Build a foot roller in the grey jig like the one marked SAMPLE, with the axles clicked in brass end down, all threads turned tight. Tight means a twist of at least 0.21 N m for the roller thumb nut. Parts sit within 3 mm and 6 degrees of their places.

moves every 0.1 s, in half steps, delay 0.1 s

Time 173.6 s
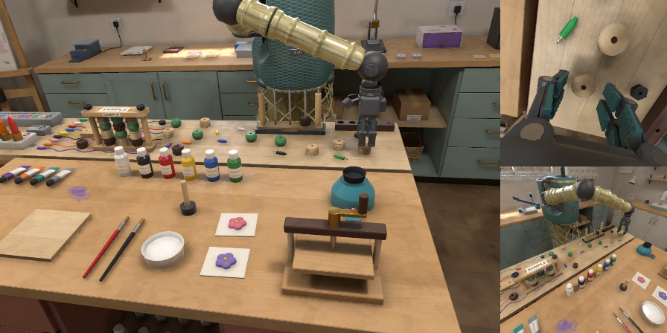C530 R587640528500600500519500598058e484539574

R500536500
R500522500e502516496
Re500508498
hold
R500498502500500500460
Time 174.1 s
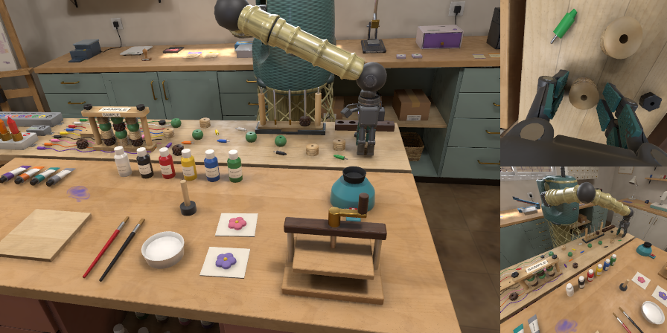C530 R586647528500600500519500598058e485542573

R500500502500500500460
R500500500500500500460
R500498500500500500461
hold
hold
R500500500
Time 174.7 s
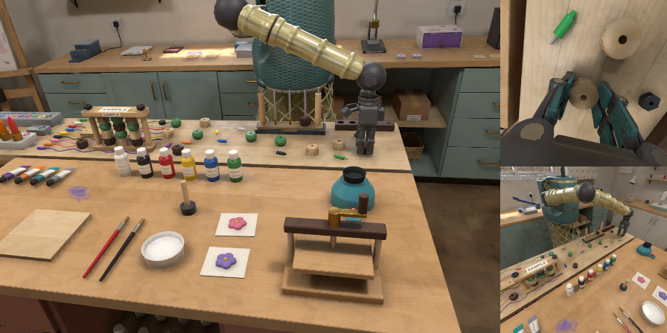C530 R586646528500600500519500598039e485542573

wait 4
R500484500
R498466504
R489440513e479466510
R480422524e464454517
R466416539e450444523
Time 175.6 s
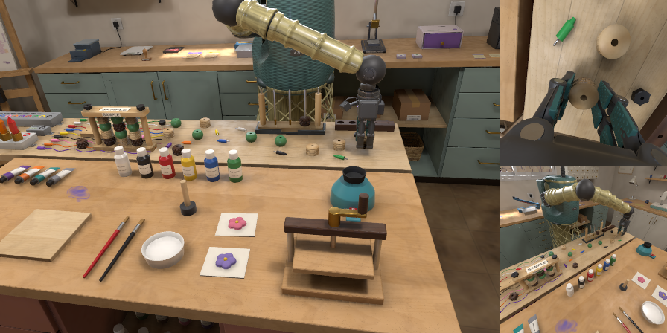C530 R586642529500600500519500598039e483538574

R455420552e439442528
R448426561e433442532
R444430565e430444536
R444432565e430450538
R444432565e432454540
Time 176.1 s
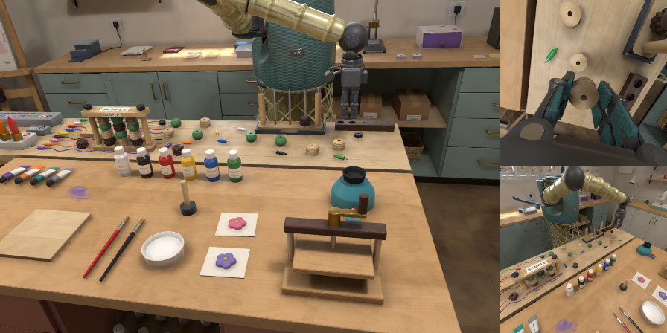C530 R573619543500600499519501598039e466522582

R441438567e432456544
R439444571e429460545
R435454574e427466547
R434462576e427472549
R439476571e431482546
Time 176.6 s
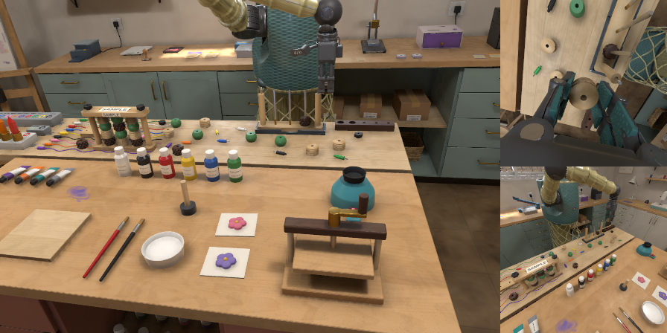C530 R557603561501600499519501598039e446510594

R446486561e442490539
R462494545e459494526
R475498528e476498516
R489500515e487500509
R495502510
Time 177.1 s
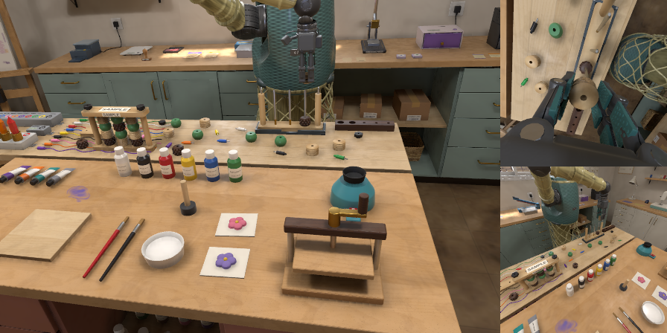C530 R544599575501600499519500598039e432507604

R498500504
hold
hold
hold
R500512500
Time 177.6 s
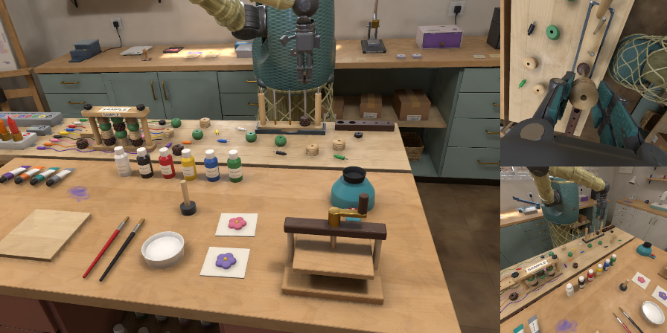C530 R543599577500600500519500598039e431507604

R498524500
R498532500
R500534500e503514488
R502530500e503516488
R502526500e503512490
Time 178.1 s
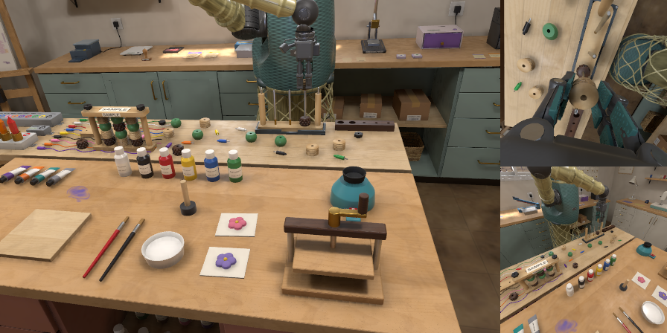C530 R543605576500600500519500598039e432509602

R500528500e503512490
R500536500e505514486
R500552500e508522483
R500568500e510530477
R500574500e512534475
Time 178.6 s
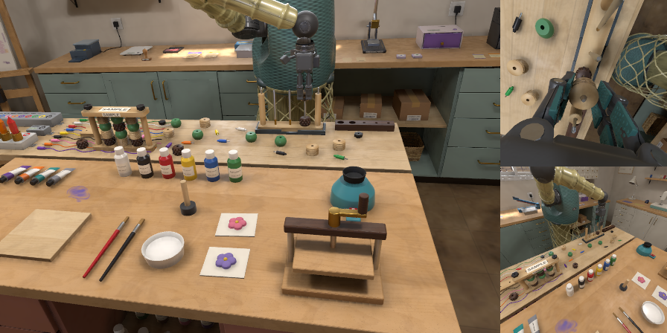C530 R543617577500600500519500598039e433513599

R500570500e512530477
R500554502e510524483
R500536500e507514489
R500518500e507510493
R500504500500500500519e500504498
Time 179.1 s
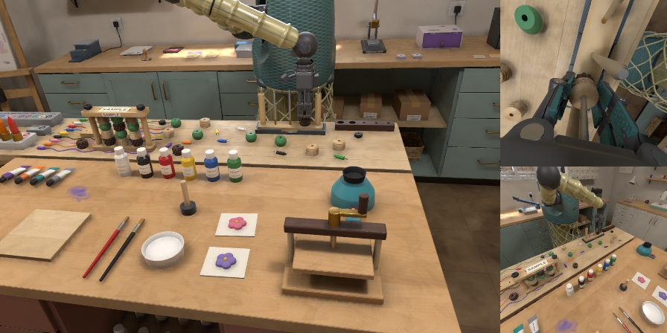C530 R543632576500600500519500598039e436521593

hold
hold
R502500502
hold
hold
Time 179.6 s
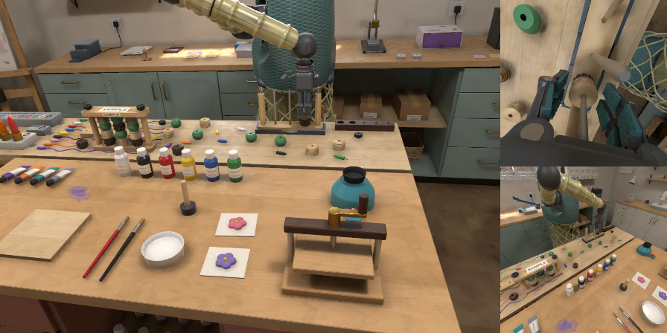C530 R543632576500600500519500598058e436521593

hold
R500486500
R500468500
R500442500e490474519
R502420500e486468525
R498408498e483460533
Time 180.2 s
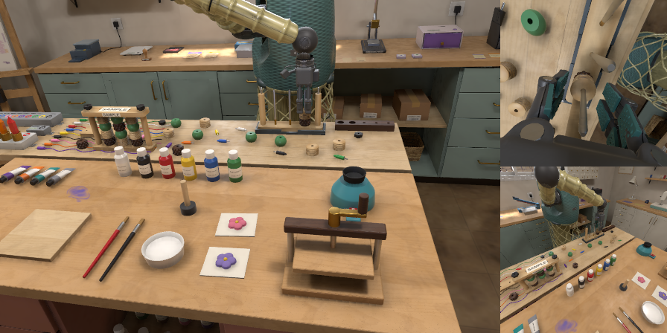C530 R543625577500600500519500598058e435518596

R493406491e481464534
R476426474e471480531
R458454456e463498525
R441492440e458518516
R436522434e461532506
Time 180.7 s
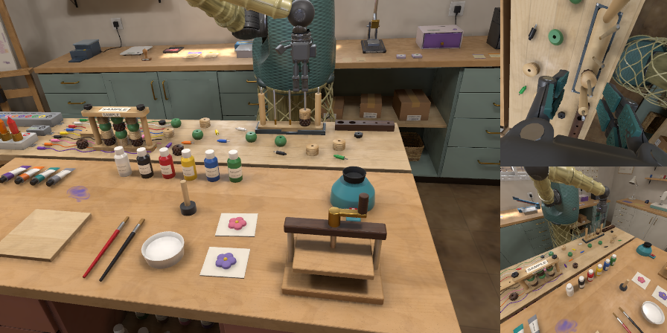C530 R538605571500600500519500598058e428511604

R445554441e472542495
R456576452e481544488
R463590462e490548483
R469592467498500502500e492546481
R473590471e494544481
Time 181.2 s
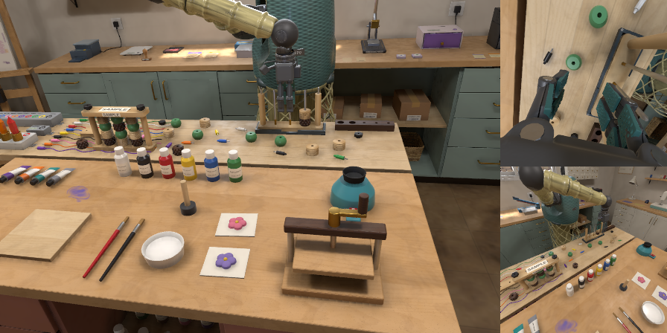C530 R525617557501600501519499598058e420522603

R476582476e496542484
R484560482e497532488
R491536489
R496516498
hold
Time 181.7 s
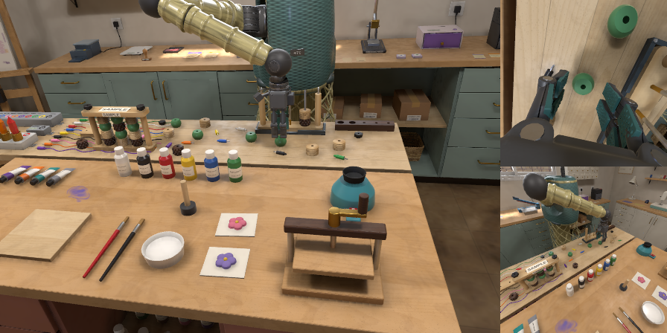C530 R518638551500600500519500598058e420532598

hold
hold
R502514500
R502530500
R500536500
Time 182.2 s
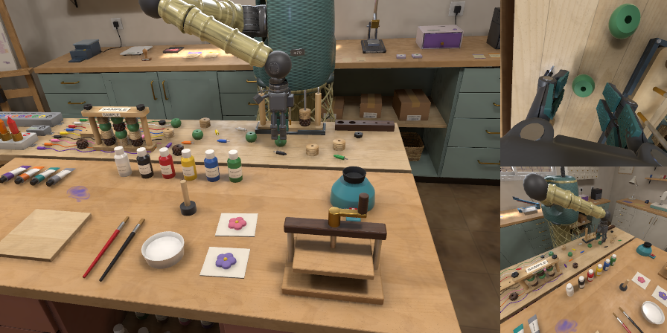C530 R518639551500600500519500598058e420532598

R500534500e499522492
R500520500e501516494
hold
hold
R502500502500500500460
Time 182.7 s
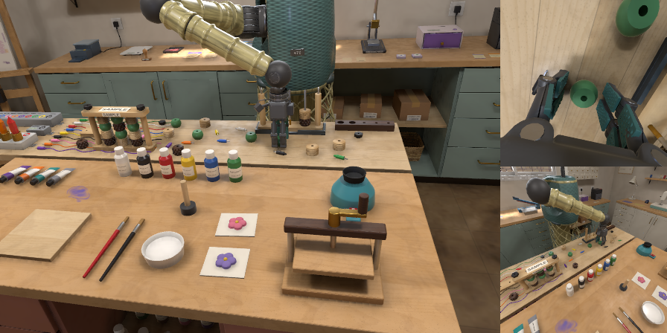C530 R518646550500600500519500598058e421536596

R502500500500500500460
R500500500500500500460
R500500500500500500460
R502500500500500500490
R502500500500500500490
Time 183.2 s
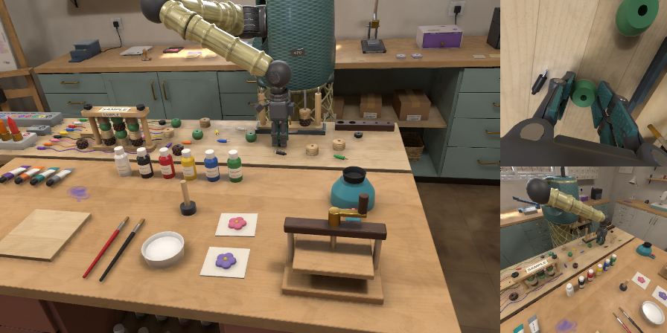C530 R518646551500600500519500598039e421536596

R500500500500500500490
hold
hold
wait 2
R502484502
R504466502
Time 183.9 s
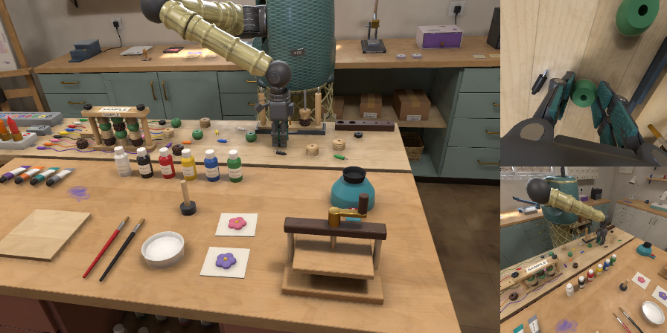C530 R518646551500600500519500598039e421536596

R509436509e494472516
R515414515e494462520
R524402524e500454520
R531400531e506448521
R539404538e510448519
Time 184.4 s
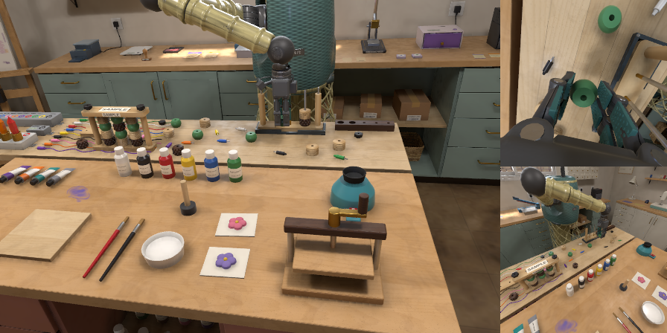C530 R522626555500600499519501598039e420527601

R542408542e514448517
R547416551e523448512
R555426557e527452509
R557444558e532460503
R553462553e532468499
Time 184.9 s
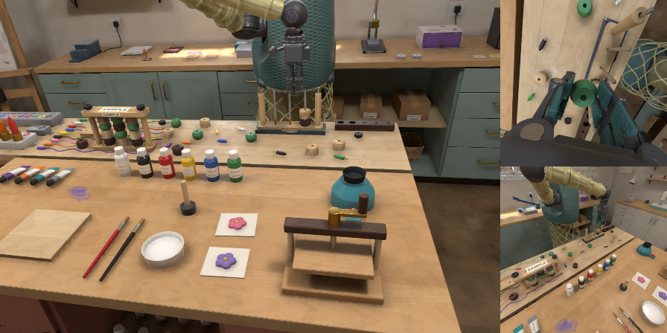C530 R533605566500600499519501598039e425513605

R540478540
R528488527
R517496516
R507498509
R504500502
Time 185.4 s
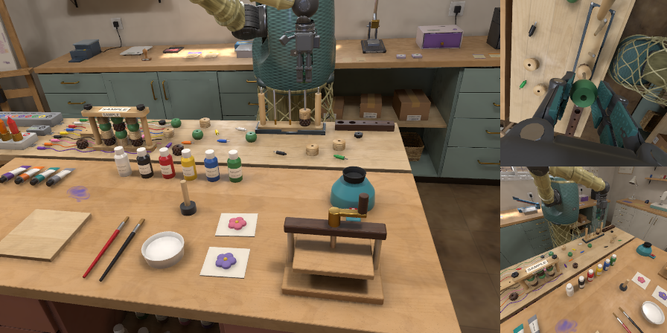C530 R543599576500600500519500598039e431507605

hold
R500500500
hold
R500502500
R500512500
R500524500
